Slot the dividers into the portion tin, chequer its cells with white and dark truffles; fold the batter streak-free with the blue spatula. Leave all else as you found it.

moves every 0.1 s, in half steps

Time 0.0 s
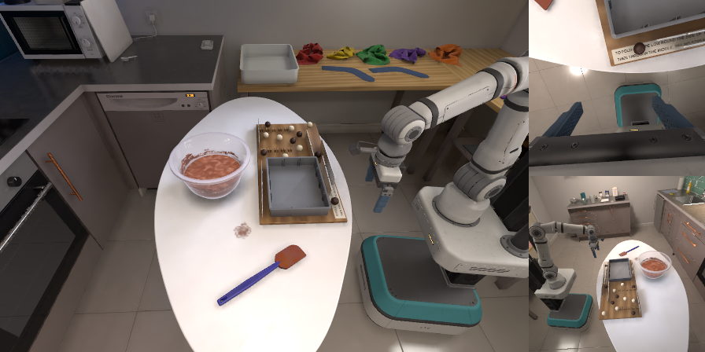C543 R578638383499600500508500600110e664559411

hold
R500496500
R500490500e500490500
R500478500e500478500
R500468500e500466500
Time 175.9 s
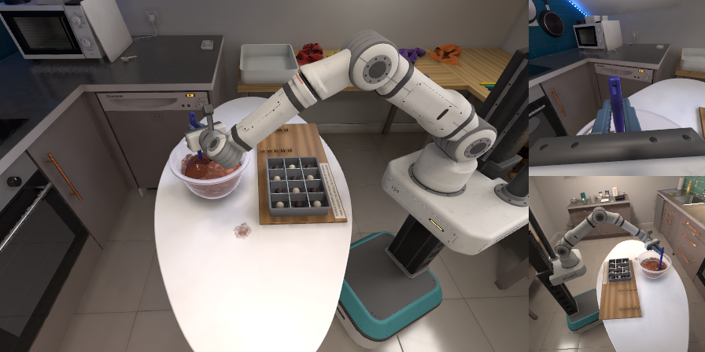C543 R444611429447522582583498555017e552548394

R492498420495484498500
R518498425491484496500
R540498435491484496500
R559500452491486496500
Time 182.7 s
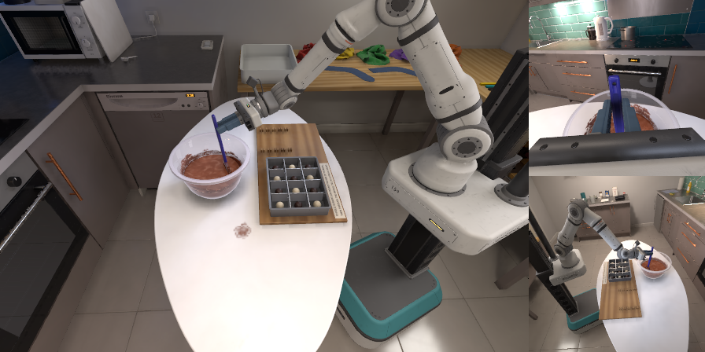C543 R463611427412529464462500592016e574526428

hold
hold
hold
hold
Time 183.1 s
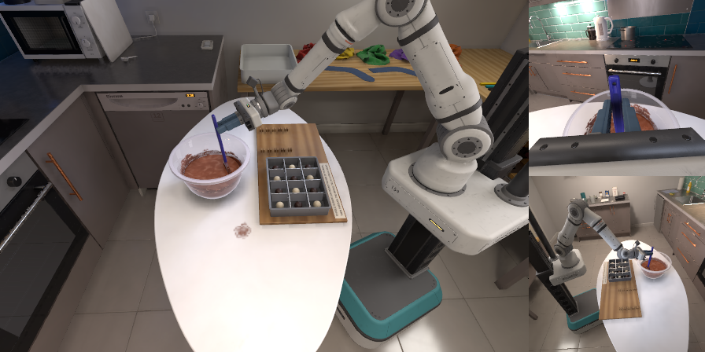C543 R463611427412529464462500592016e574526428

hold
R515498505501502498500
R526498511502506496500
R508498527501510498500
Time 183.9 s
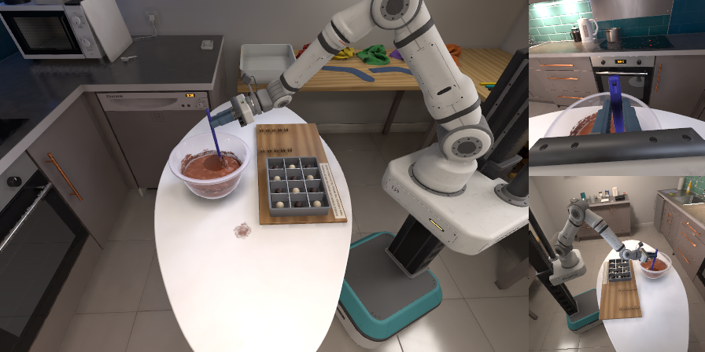C543 R455611435408528475473500596017e572528429

R435500489498516510500
R440500467499516508500
R449500453499516508500
R463500440499514506500
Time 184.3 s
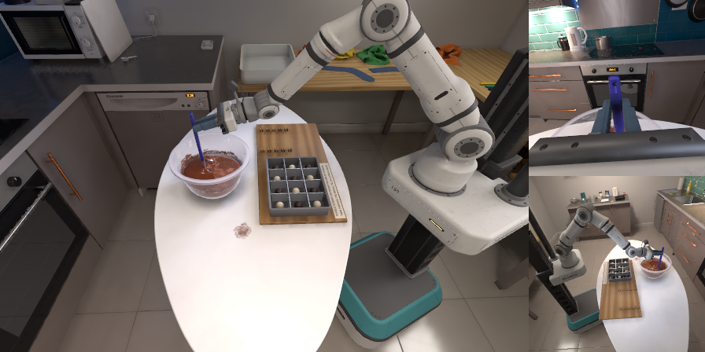C543 R443612428404523485485499599017e565533423

R481500430498512504500
R509496430499512502500
R535496437498512499500
R554498452498514495500
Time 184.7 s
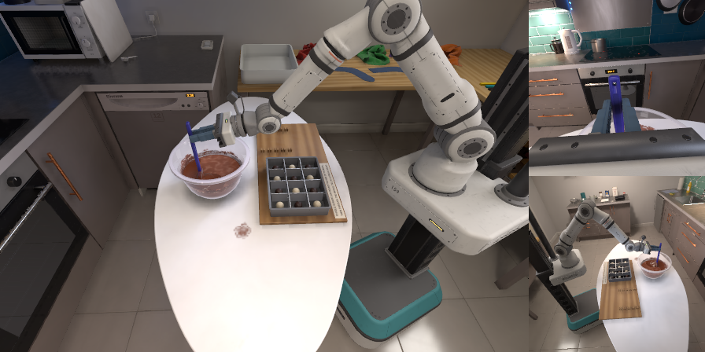C543 R446611415403523494493499600017e566531414

R561500466500514491500
R566500485500514491500
R566498503500516491500
R565500522500516491500
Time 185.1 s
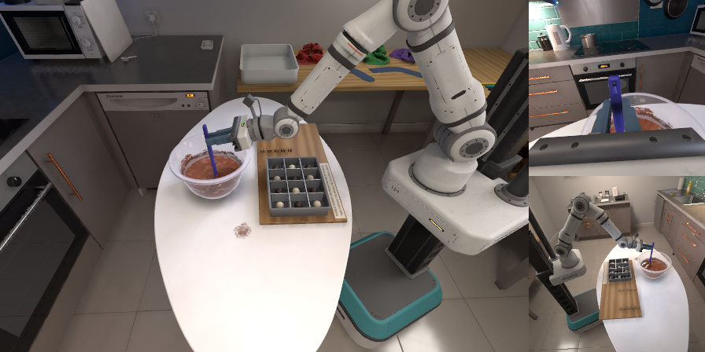C543 R460611413404527505505499600017e573524408

R560500537500514491500
R546500555499512493500
R527500569497512497500
R499500572500514500500
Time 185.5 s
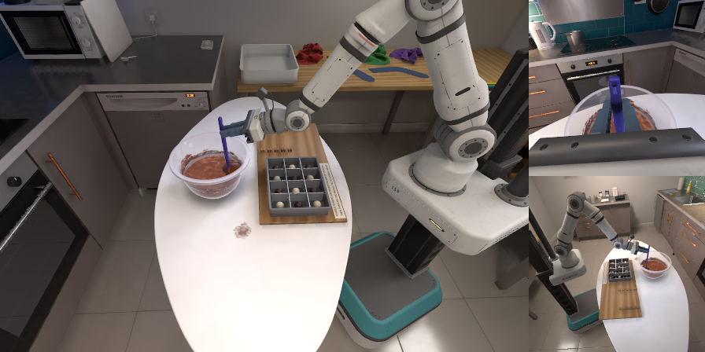C543 R468611424406531513513501599017e579520411

R475500567501514503500
R454498554502514505500
R445498541503516508500
R438500523504516511500
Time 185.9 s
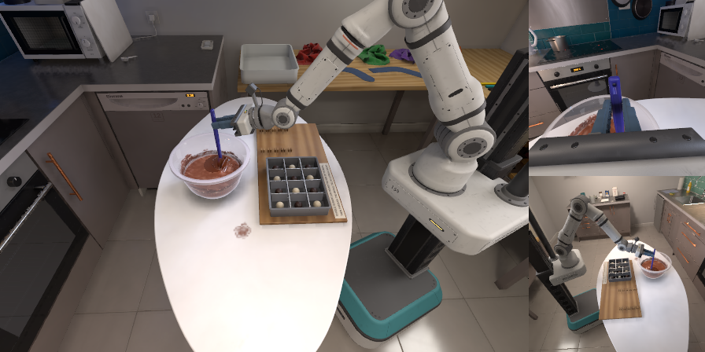C543 R458611435407527523524499597017e574524414

R434500506502516510500
R434500486503514508500
R439498471503514508500
R466498459500514504500
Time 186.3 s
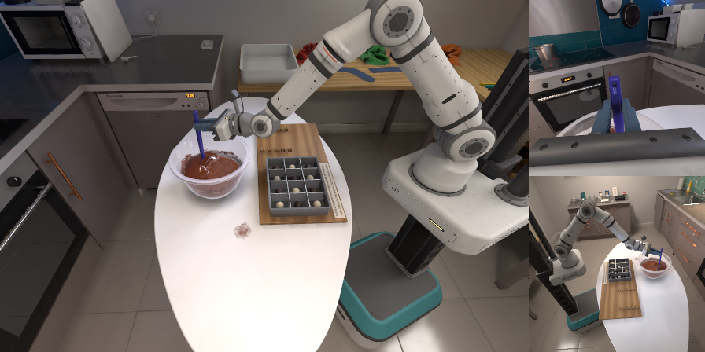C543 R445611432408522534534499594017e565531410

R496500455499514502500
R532498457499512497500
R553498464496510494500
R562498468495510491500
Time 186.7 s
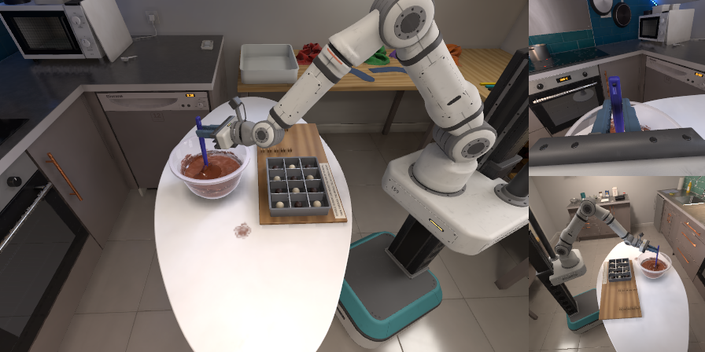C543 R452611423412525541542499591017e566530403

R563498471495510491500
R563500471497510492500
R561500477496512494500
R550500507497512497500
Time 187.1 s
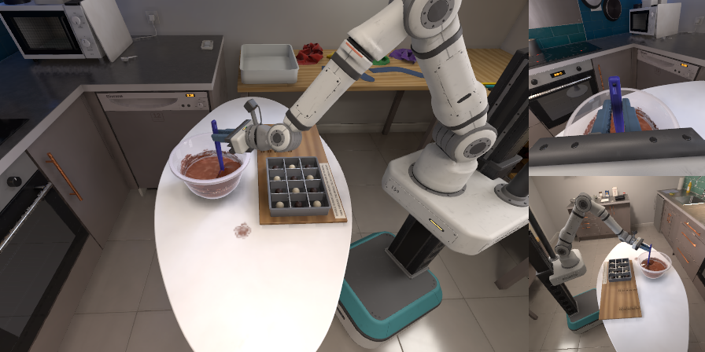C543 R465611418417530547549499587017e573524399

R530500537498514499500
R506500562502514501500
R483498567503514503500
R465498559506514507500
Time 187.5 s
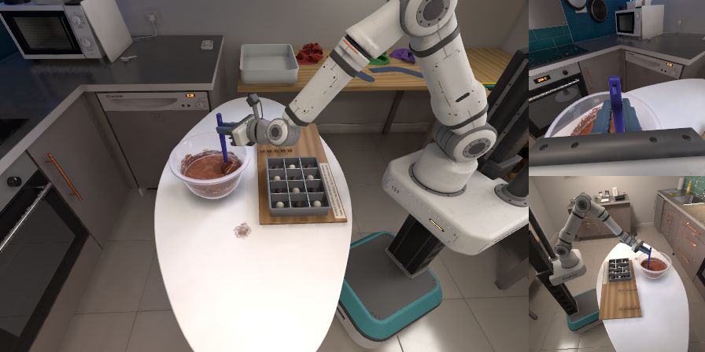C543 R465611430421529555557500582017e573524401

R452500549506516507500
R442500531506516507500
R434500515506516507500
R433500494506514507500
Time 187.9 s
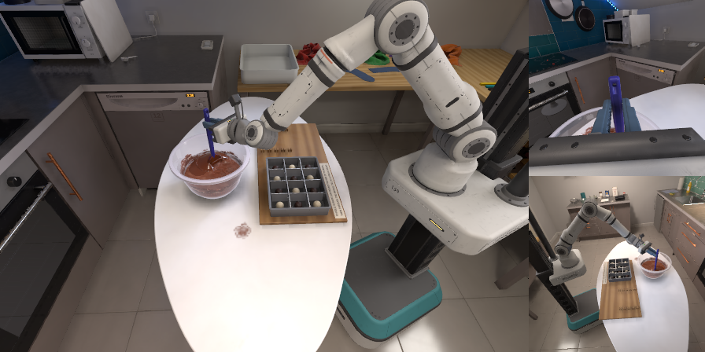C543 R453611436427523565566499575017e564533402

R438500477502512505500
R476498461499512502500
R517496451496510498500
R544498445495510496500
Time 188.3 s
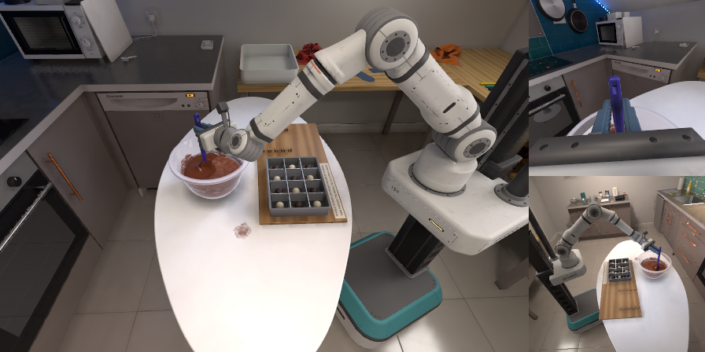C543 R450611427433523570572500569017e559538397

R548498447493510495500
R545500448493510495500
R548500451493512495500
R550498461493512495500
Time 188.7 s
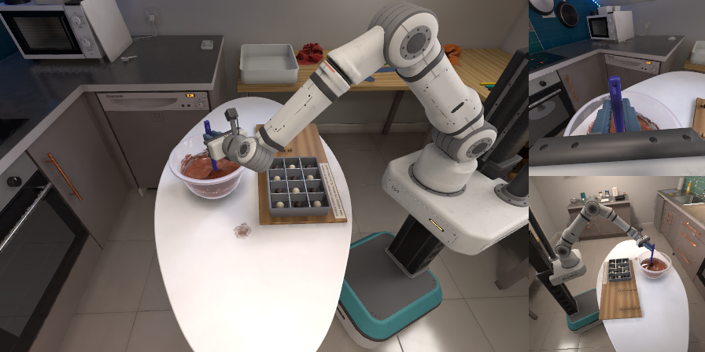C543 R459611417439528574577500563017e563535390

R551498479495512496500
R540500518498514499500
R527500553501514503500
R508500571505514504500
